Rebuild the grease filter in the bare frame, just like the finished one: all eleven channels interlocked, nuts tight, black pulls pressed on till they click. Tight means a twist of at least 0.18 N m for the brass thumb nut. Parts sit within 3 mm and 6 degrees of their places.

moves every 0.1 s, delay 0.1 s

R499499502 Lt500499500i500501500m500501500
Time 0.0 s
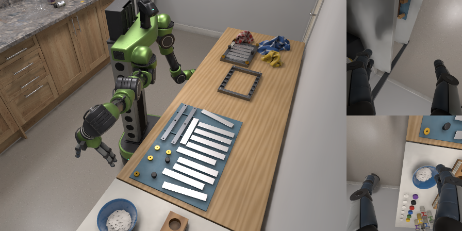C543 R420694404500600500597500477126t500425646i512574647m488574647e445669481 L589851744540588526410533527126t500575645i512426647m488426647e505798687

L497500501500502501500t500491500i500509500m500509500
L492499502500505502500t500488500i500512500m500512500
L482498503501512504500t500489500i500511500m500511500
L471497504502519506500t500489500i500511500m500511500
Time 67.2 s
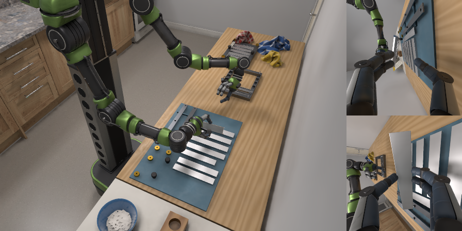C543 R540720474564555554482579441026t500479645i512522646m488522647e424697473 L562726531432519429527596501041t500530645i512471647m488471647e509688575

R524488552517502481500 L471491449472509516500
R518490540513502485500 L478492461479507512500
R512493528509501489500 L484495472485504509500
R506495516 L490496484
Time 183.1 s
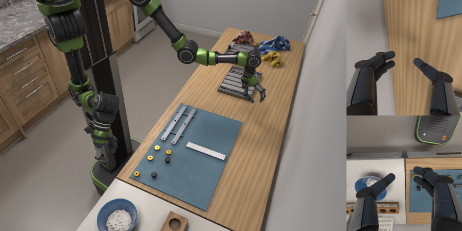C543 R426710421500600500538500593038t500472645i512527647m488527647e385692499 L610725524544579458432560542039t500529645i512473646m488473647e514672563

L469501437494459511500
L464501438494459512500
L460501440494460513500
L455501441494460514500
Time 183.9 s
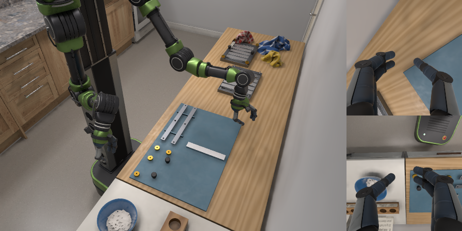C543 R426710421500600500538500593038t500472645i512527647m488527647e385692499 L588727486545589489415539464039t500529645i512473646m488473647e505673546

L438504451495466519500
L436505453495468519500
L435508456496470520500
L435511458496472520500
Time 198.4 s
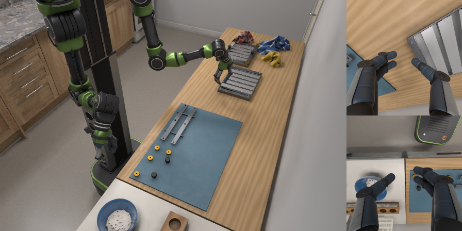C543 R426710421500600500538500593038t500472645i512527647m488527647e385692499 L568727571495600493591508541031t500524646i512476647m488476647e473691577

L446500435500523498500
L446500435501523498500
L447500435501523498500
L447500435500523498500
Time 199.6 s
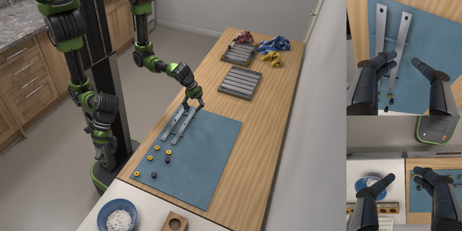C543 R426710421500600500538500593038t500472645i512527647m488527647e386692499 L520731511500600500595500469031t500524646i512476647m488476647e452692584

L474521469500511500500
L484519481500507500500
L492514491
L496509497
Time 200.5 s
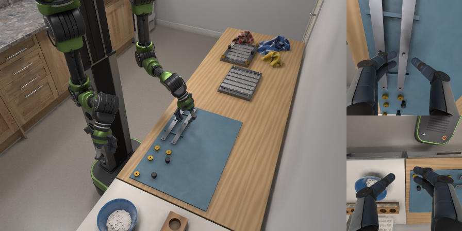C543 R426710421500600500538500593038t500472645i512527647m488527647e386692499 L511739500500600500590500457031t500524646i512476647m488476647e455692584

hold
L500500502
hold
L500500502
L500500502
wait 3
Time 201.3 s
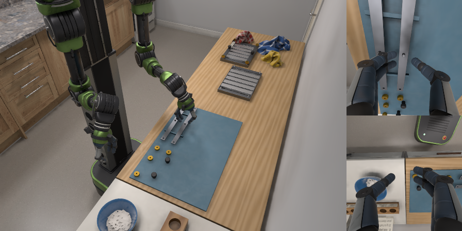C543 R426710421500600500538500593038t500472645i512527647m488527647e386692499 L511739501500600500590500457031t500524646i512476647m488476647e454692584

L499502501
L499506501
L499512502
L499517502500501500500
L500517503
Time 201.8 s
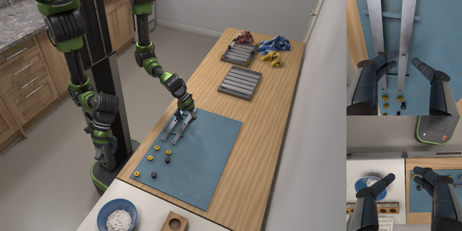C543 R426710421500600500538500593038t500472645i512527647m488527647e386692499 L511741501500600500590500457031t500524646i512476647m488476647e454692584

L500516502
L499511502
L499508501
hold
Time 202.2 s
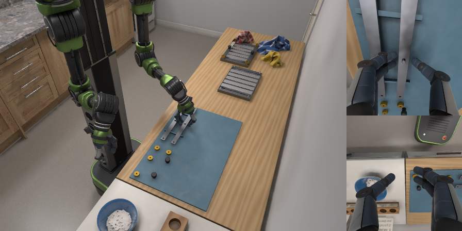C543 R426710421500600500538500593038t500472645i512527647m488527647e386692499 L511745501500600500590500456031t500524646i512476647m488476647e454692585

hold
hold
Lt500496500i500505500m500505500
Lt500495500
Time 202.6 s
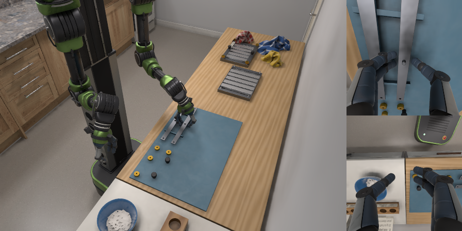C543 R426710421500600500538500593038t500472645i512527647m488527647e386692499 L511747501500600500590500456031t500524646i512476647m488476647e454692585

Lt500495500i500505500m500505500
Lt500495500i500506500m500506500
Lt500499500i500506500m500502500
Lt500494498i500504498m500505498
Lt500488495i500508496m500509496
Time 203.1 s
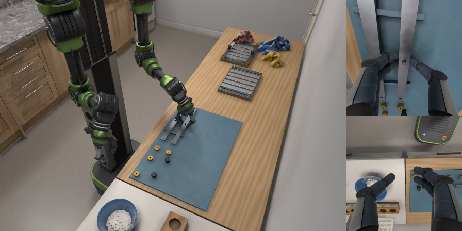C543 R426710421500600500538500593038t500472645i512527647m488527647e386692499 L511747501500600500590500456021t500520646i512482648m488481647e454692585

Lt500483492i500511495m500512495
Lt500484493
Li500512496m500512496
Lt500486495i500513496m500513496
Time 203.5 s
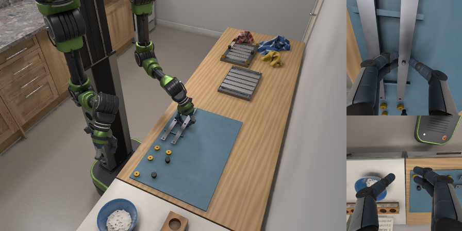C543 R426710421500600500538500593038t500472645i512527647m488527647e386692499 L511747501500600500590500456018t500517644i512482646m488482646e454692585

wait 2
L499497501
L500495501
L500489501
L500482501499498501500
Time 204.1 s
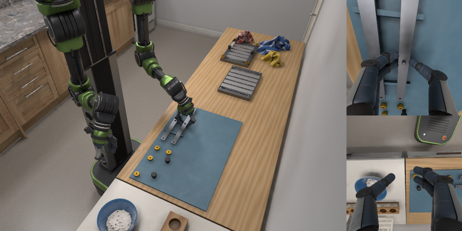C543 R426710421500600500538500593038t500472645i512527647m488527647e386692499 L511746501500600500590500456018t500518645i512482647m488482647e454692585

L500474500498494503500
L501468500496489506500
L502465498493481509500
L504465497491474513500
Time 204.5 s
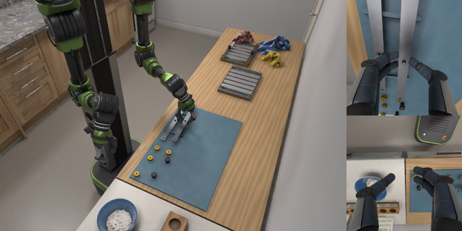C543 R426710421500600500538500593038t500472645i512527647m488527647e386692499 L512740501498600498592501460018t500518645i512482647m488482647e454692584

L506466496489468515500
L509467496488465516500
L512469495487462516500
L515472495487461516500
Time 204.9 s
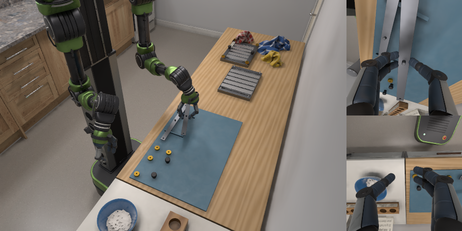C543 R426710421500600500538500593038t500472645i512527647m488527647e386692499 L513729500486598485599513489018t500518645i512482647m488482647e456693580

L518476496487460515500
L521481497488460514500
L524486498489460513500
L526490499489460513500
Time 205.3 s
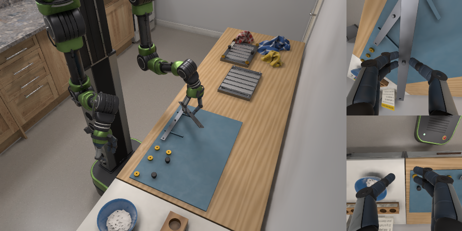C543 R426710421500600500538500593038t500472645i512527647m488527647e385692499 L519721497481590461589532531018t500518645i512482647m488482647e460693575

L529494501489460512500
L532497502489459512500
L535499505489459511500
L537500508490459511500
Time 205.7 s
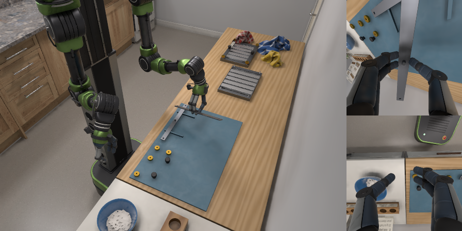C543 R426710421500600500538500593038t500472645i512527647m488527647e385692499 L527719497489583446568546557018t500518645i512482647m488482647e463692573

L539500511490458510500
L541500513490458509500
L542501517490458509500
L542502520491458508500
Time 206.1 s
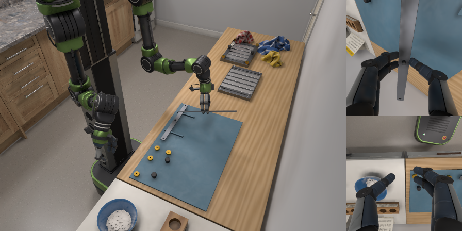C543 R426710421500600500538500593038t500472645i512527647m488527647e385692499 L539719499506576436532560574018t500518645i512482647m488482647e465692572

L543502524491457508500
L543502527491457508500
L543501530491457507500
L542502533492457507500
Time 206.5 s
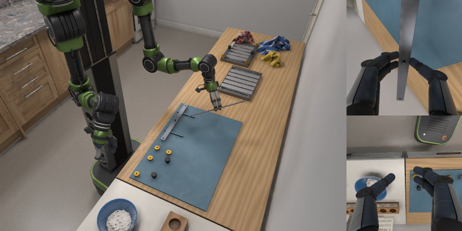C543 R426710421500600500538500593038t500472645i512527647m488527647e385692499 L554720505529571436492568573018t500518645i512482647m488482647e468692572

L541502536492457507500
L540503539492457507500
L538503542491457506500
L536502545491457506500
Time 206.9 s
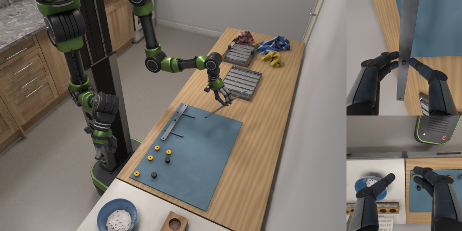C543 R426710421500600500538500593038t500472645i512527647m488527647e385692499 L567721516551569449456572554018t500518645i512482647m488482647e472691571

L534501547491457505500
L532499549491457505500
L530498551491457505500
L527497552491457505500
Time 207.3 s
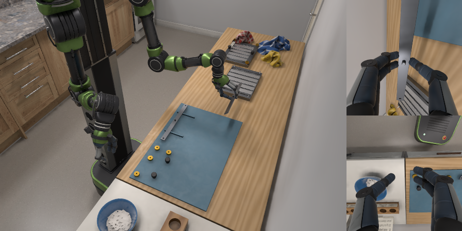C543 R426710421500600500538500593038t500472645i512527647m488527647e385692499 L579721530566569469434572521018t500518645i512482647m488482647e475691572

L523496553491457505500
L520495553491457505500
L517494553490457505500
L515494553490457505500
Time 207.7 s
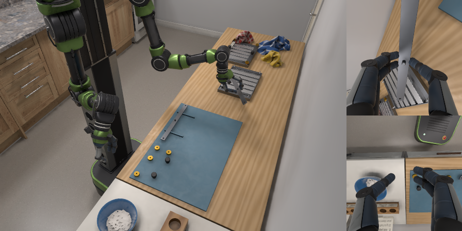C543 R426710421500600500538500593038t500472645i512527647m488527647e385692499 L587721547570571494429568482018t500518645i512482647m488482647e479690573

L512494552489457504500t500486495i500513495m500513495
L510495552489457504500
L507495550489458504500
L505495549488458504500
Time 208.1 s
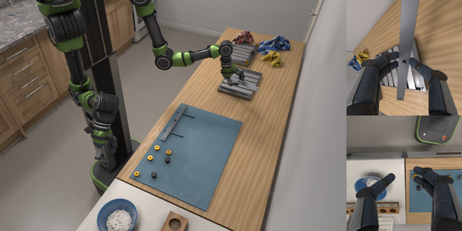C543 R426710421500600500538500593038t500472645i512527647m488527647e385692499 L592719564564575517443561444018t500518645i512482646m488482647e483689575

L502495547487458504500
L500496545487458504500
L499497543486458504500
L498499541486458504500
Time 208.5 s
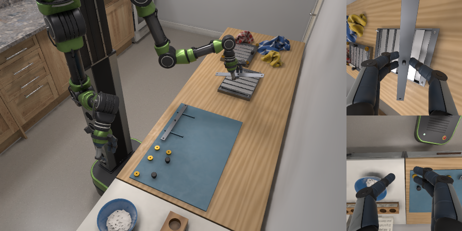C543 R426710421500600500538500593038t500472645i512527647m488527647e385692499 L593718579549581532473549417018t500518645i512482646m488482646e487688577

L497501539485458504500
L496503537485459503500
L495505534484459503500
L495507532483460503500
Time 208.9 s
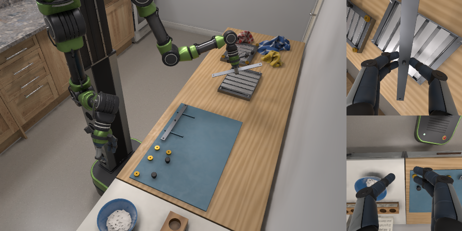C543 R427710421500600500538500593038t500472645i512527647m488527647e385692499 L592719592529589537511535407018t500518645i512482646m488482646e491687581

L496510529482460503500
L497513528481460503500
L497517526481461502500
L498520524481461502500
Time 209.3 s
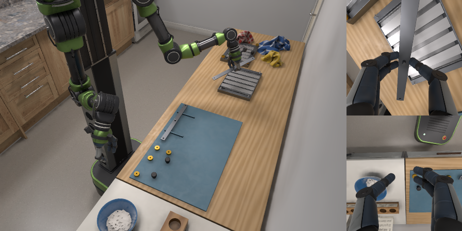C543 R426710421500600500538500593038t500472645i512527647m488527647e385692499 L591722601511595528550519415018t500518645i512482646m488482646e493685585

L499524521481464502500
L500527518482467501500
L500528514486474501500
L499526510490481500500
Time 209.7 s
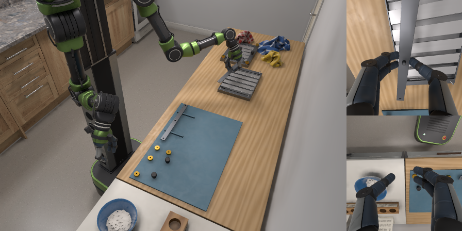C543 R427710421500600500538500593038t500472645i512527647m488527647e385692499 L590730608501600510579505439018t500518645i512482646m488482646e494685589

L499521506494489500500
L498515503
hold
L499503500
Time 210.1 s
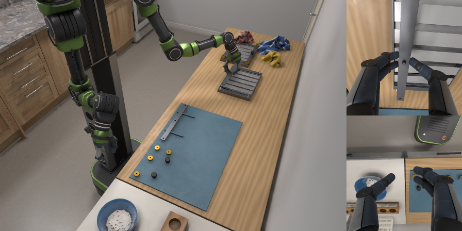C543 R427710421500600500538500593038t500472645i512527647m488527647e385692499 L591738610499600500588501453018t500518645i512482646m488482646e494685590

hold
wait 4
L498498499
hold
hold
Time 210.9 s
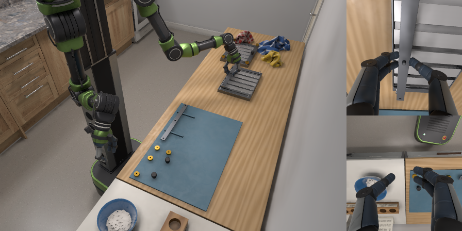C543 R427710421500600500538500593038t500472645i512527647m488527647e385692499 L591739610500600500588500453018t500518645i512482646m488482646e494685590

hold
hold
L496499500
L494500502
L491501503500501501500
